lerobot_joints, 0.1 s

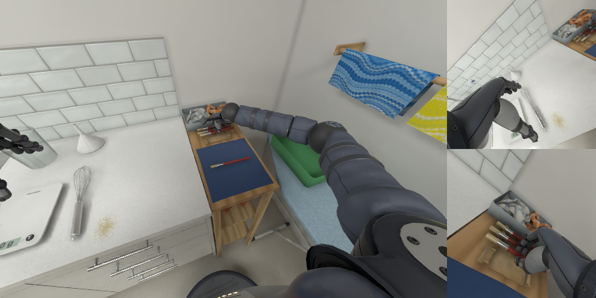R joints 73 37 -81 79 42 -55 53, 710 -209 946, 14 0 -99, 99 0 14, 8, tips 15 36 124, 23 58 125, 6 59 124, -10 43 56, -22 42 51. L joints 92 70 -55 128 82 -98 54, 434 277 1201, 0 0 -100, -100 0 0, 96, tips 15 12 123, 21 -106 124, 4 -106 125, -13 -107 122, -28 -104 102. Torso joints 728. Base. Head -20 46. Camera 126 -28 1441, 66 -24 -72, -34 -94 0
{"right_j1.pos": 72.7, "right_j2.pos": 37.5, "right_j3.pos": -80.6, "right_j4.pos": 78.9, "right_j5.pos": 42.2, "right_j6.pos": -54.7, "right_j7.pos": 53.3, "right_grip.pos": 8, "right_thumb_x.pos": 15.1, "right_thumb_y.pos": 36.0, "right_thumb_z.pos": 124.1, "right_index_x.pos": 23.3, "right_index_y.pos": 58.3, "right_index_z.pos": 125.0, "right_middle_x.pos": 6.3, "right_middle_y.pos": 58.9, "right_middle_z.pos": 124.3, "right_ring_x.pos": -10.1, "right_ring_y.pos": 42.8, "right_ring_z.pos": 55.9, "right_little_x.pos": -21.9, "right_little_y.pos": 41.8, "right_little_z.pos": 50.7, "left_j1.pos": 92.2, "left_j2.pos": 70.1, "left_j3.pos": -55.2, "left_j4.pos": 128.3, "left_j5.pos": 82.1, "left_j6.pos": -98.2, "left_j7.pos": 54.2, "left_grip.pos": 100, "left_thumb_x.pos": 15.1, "left_thumb_y.pos": 12.0, "left_thumb_z.pos": 123.1, "left_index_x.pos": 21.1, "left_index_y.pos": -105.7, "left_index_z.pos": 124.2, "left_middle_x.pos": 4.0, "left_middle_y.pos": -106.2, "left_middle_z.pos": 125.3, "left_ring_x.pos": -12.5, "left_ring_y.pos": -106.9, "left_ring_z.pos": 121.5, "left_little_x.pos": -28.1, "left_little_y.pos": -104.4, "left_little_z.pos": 102.2, "t1.pos": 728.3, "forward.pos": 0.0, "left.pos": 0.0, "turn_left.pos": 0.0, "pan.pos": -20.1, "tilt.pos": 45.7}

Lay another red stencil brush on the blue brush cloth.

{"right_j1.pos": 73.0, "right_j2.pos": 38.6, "right_j3.pos": -80.3, "right_j4.pos": 81.4, "right_j5.pos": 42.1, "right_j6.pos": -56.1, "right_j7.pos": 54.0, "right_grip.pos": 0, "right_thumb_x.pos": 16.2, "right_thumb_y.pos": 46.1, "right_thumb_z.pos": 120.8, "right_index_x.pos": 22.6, "right_index_y.pos": 53.8, "right_index_z.pos": 124.2, "right_middle_x.pos": 6.1, "right_middle_y.pos": 55.8, "right_middle_z.pos": 123.1, "right_ring_x.pos": -10.5, "right_ring_y.pos": 42.2, "right_ring_z.pos": 56.5, "right_little_x.pos": -21.5, "right_little_y.pos": 41.9, "right_little_z.pos": 50.5, "left_j1.pos": 92.2, "left_j2.pos": 70.1, "left_j3.pos": -55.2, "left_j4.pos": 128.4, "left_j5.pos": 82.2, "left_j6.pos": -98.2, "left_j7.pos": 54.3, "left_grip.pos": 100, "left_thumb_x.pos": 15.1, "left_thumb_y.pos": 12.0, "left_thumb_z.pos": 123.1, "left_index_x.pos": 21.1, "left_index_y.pos": -105.7, "left_index_z.pos": 124.2, "left_middle_x.pos": 4.0, "left_middle_y.pos": -106.2, "left_middle_z.pos": 125.3, "left_ring_x.pos": -12.5, "left_ring_y.pos": -106.9, "left_ring_z.pos": 121.5, "left_little_x.pos": -28.1, "left_little_y.pos": -104.4, "left_little_z.pos": 102.2, "t1.pos": 728.3, "forward.pos": 0.0, "left.pos": 0.0, "turn_left.pos": 0.0, "pan.pos": -20.1, "tilt.pos": 45.7}
